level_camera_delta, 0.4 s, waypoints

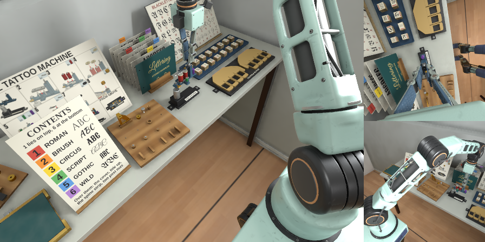R -1 489 734, 0 100 -1, 72 0 -70, 14. Base. Camera 682, -4 76 65, 100 5 0

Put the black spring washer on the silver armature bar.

R502503503501500500486 B500500500
